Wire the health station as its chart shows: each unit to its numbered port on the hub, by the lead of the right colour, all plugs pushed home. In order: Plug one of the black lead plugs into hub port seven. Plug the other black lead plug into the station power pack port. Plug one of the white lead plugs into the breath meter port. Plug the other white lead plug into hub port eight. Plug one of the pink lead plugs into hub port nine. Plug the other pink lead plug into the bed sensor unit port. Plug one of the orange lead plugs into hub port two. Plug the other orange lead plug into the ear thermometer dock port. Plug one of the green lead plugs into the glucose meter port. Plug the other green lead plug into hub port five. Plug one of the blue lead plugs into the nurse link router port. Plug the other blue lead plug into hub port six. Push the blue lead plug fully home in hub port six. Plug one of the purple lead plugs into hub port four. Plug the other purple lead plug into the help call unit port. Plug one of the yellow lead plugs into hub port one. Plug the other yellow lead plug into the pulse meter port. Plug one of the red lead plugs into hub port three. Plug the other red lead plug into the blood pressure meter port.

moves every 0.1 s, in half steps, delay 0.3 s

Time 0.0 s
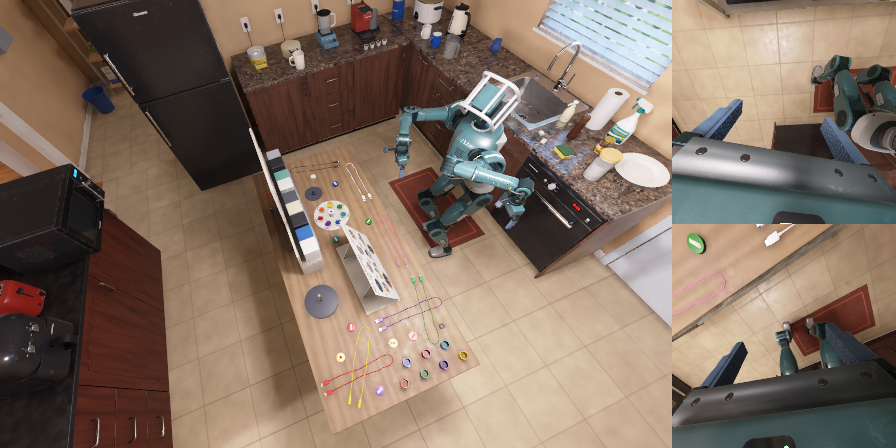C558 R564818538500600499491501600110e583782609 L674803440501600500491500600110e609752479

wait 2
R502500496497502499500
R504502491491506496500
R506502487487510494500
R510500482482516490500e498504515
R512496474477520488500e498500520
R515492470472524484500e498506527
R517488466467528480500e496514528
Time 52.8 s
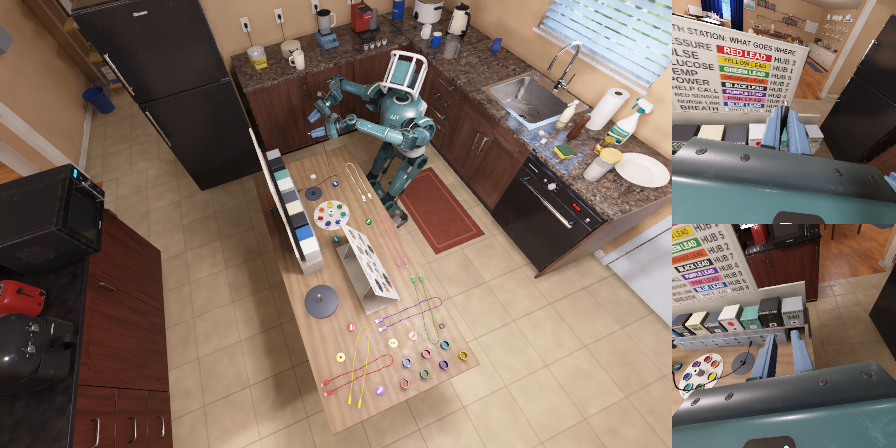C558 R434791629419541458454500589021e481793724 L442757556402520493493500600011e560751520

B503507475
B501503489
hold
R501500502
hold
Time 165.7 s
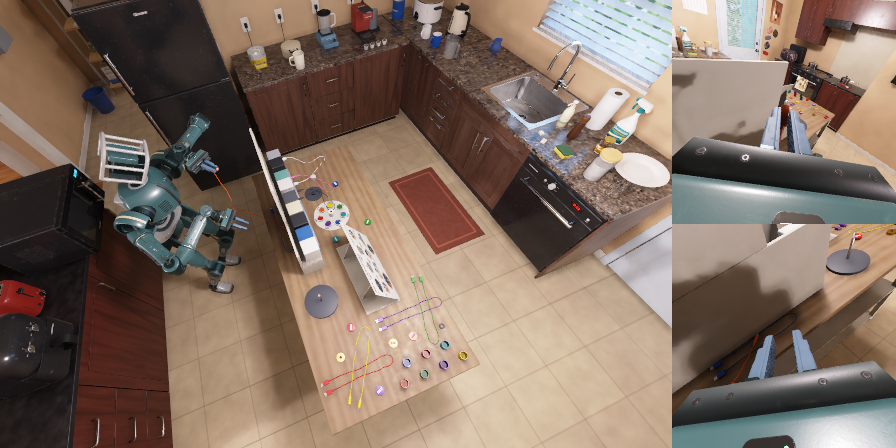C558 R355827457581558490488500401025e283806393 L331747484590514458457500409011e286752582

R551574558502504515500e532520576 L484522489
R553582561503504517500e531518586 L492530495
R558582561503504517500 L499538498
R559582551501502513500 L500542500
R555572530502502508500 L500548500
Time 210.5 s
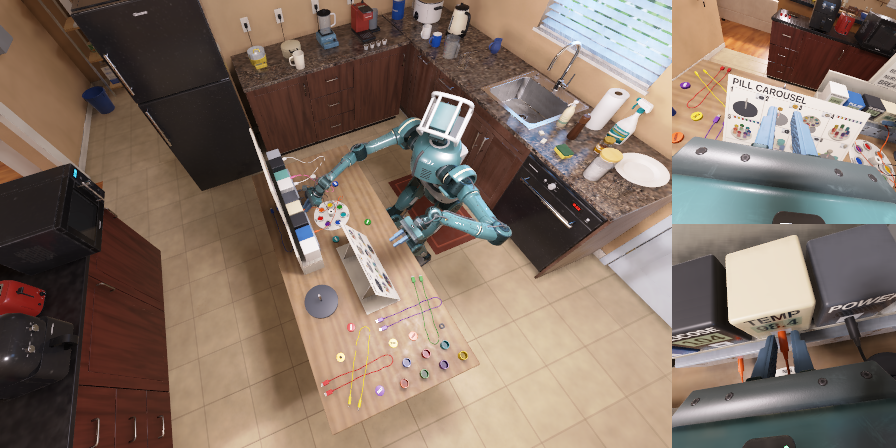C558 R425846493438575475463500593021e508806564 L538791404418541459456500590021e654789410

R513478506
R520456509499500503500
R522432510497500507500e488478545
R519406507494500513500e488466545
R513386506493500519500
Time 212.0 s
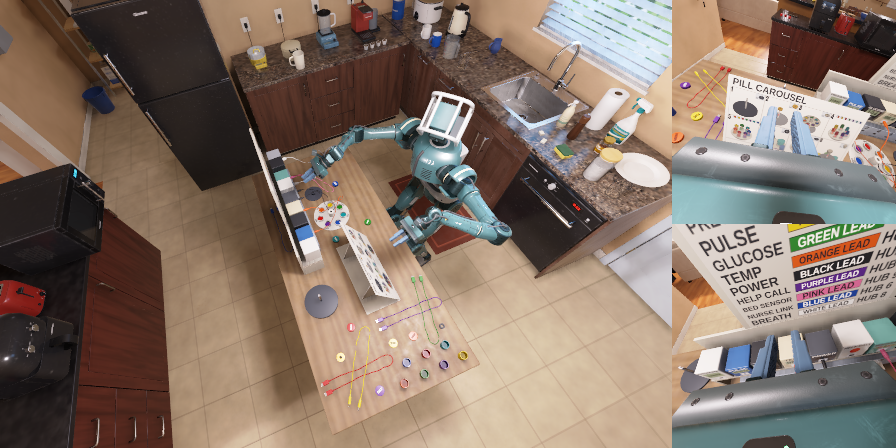C558 R434778498417544466462500593021e504784581 L539791404418541459456500590021e654789410

R549488538497498507500 L481502535
R557514547499498503500 L478502541501500497500
R565540557501498497500 L475500551
R571558562501496495500e511528580 L473500556
R576570564503496493500e518528587 L471502557
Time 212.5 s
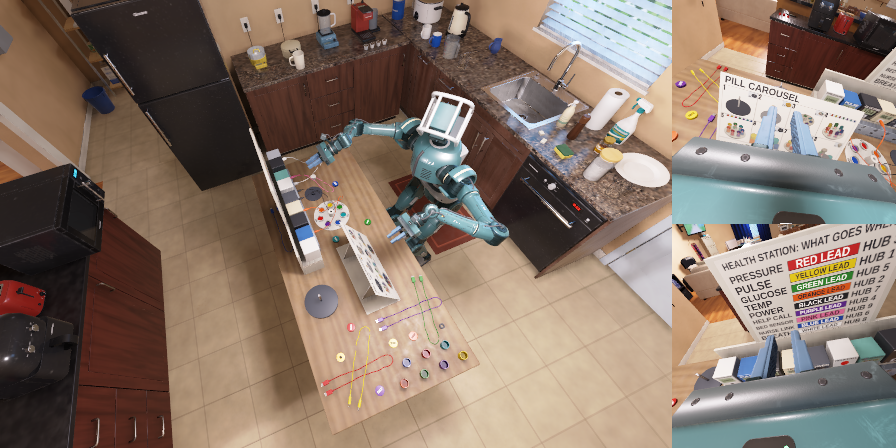C558 R445766506413533463461500592021e504784594 L535791411418541459456500590021e647787408

R577572565505496492500e524524586 L470502558
R575572562504496491500 L470502555501500497500
R567566557502496492500 L475502551
R552552543503498493500 L482502539
R533532527 L488502523e477484505
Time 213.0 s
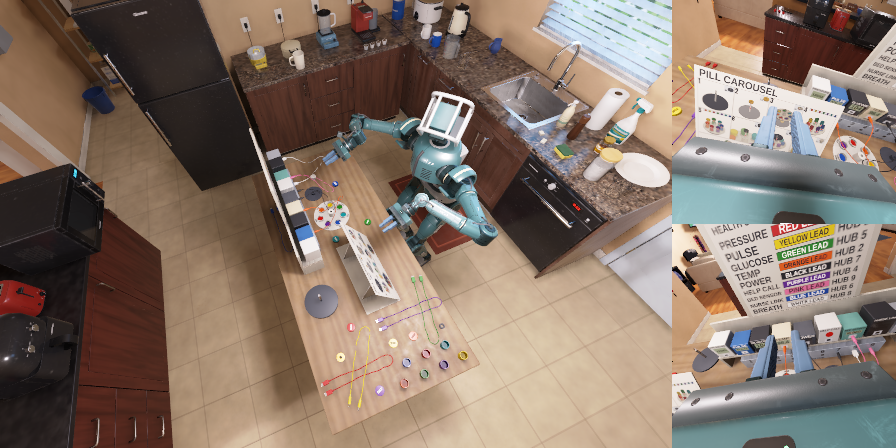C558 R465781524416537460457500590021e509792617 L527792426419542460456500590021e632782407

R516516511 L495502510e489492502
Le498496501
hold
hold
hold
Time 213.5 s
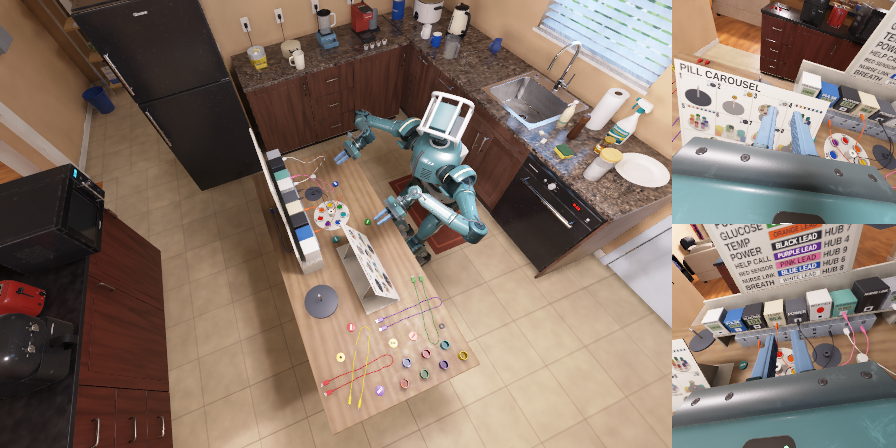C558 R475791532418540460456500590021e513794625 L523792433419542460455500590021e625779408

hold
B499501498
B498504491
B495510480
R500500500 B493515470
B490520461
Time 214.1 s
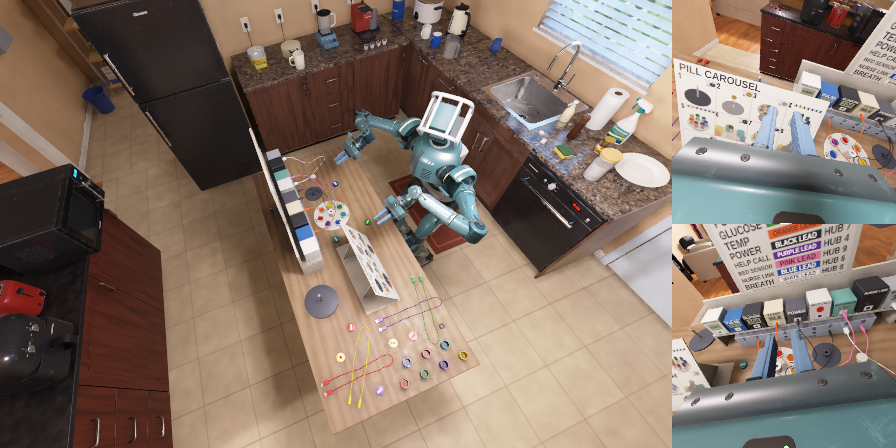C558 R475791533418541460457500590021e515794626 L523792434419542460456500590021e625779407

B488524453
B487527446
B486531439
B485534434
B484536430
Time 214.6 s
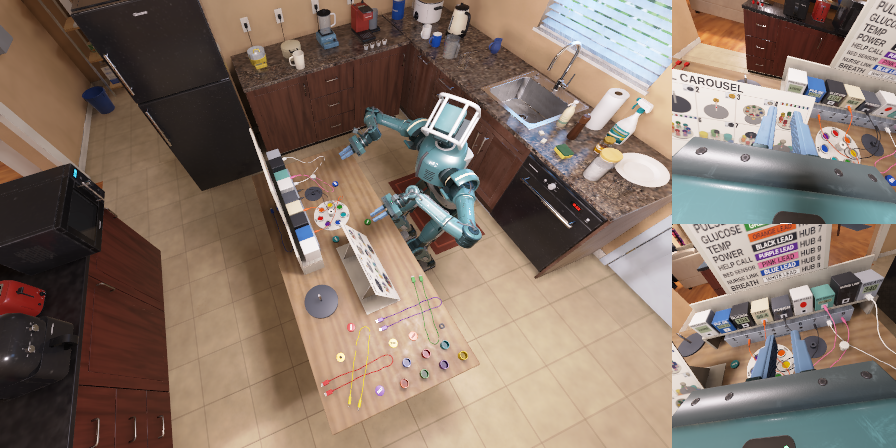C558 R484791546413540473470500595021e539794633 L518792441414542472469500595021e613779400

B484537428
B483537427
B484536429
B484536430
B485534434
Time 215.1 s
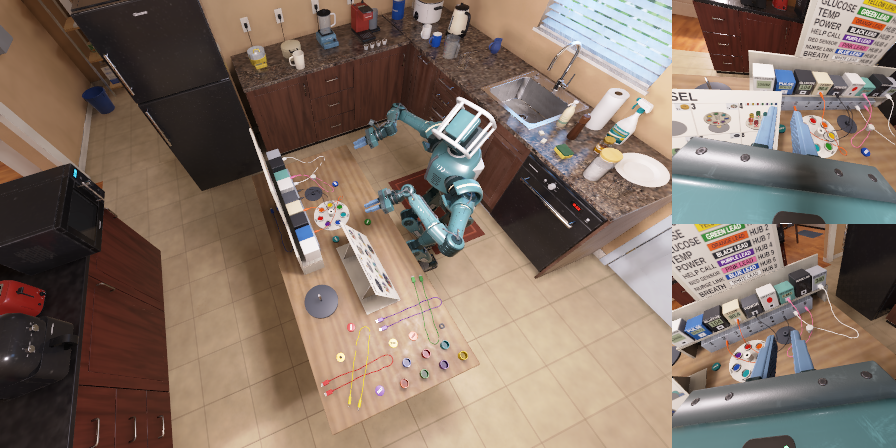C558 R506791566409540496496500600021e583794635 L510792456410542496495500600021e591779391

B486531439
B487528445
B488524452
B490520460
B492516469
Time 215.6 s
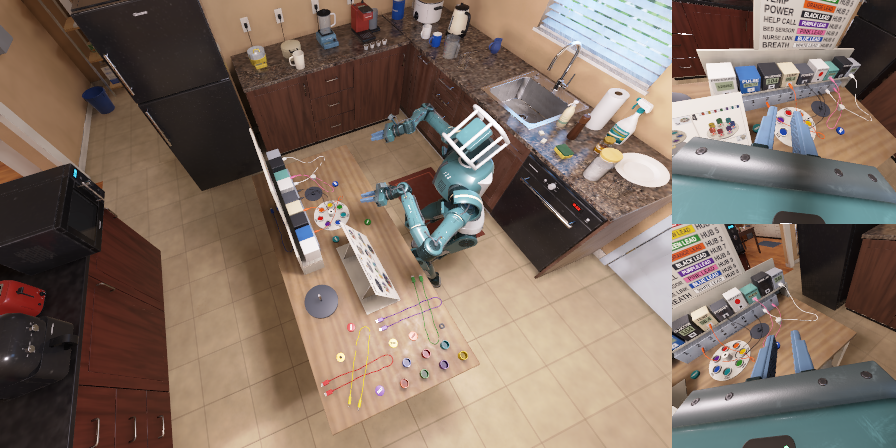C558 R531791579411540520521500598021e621794627 L507792472411542519521500598021e569779388

B495511479
B498505489
B497503493
L499500503 B489506487
B478514474
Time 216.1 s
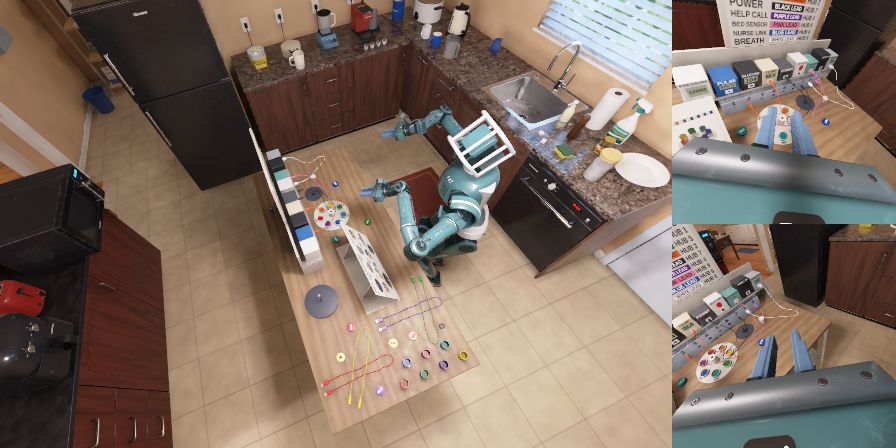C558 R544791583414540531533500594021e637794621 L507792479414542530533500594021e560779389

B468522460
B461528450
B455533442
B452535438
B452535437
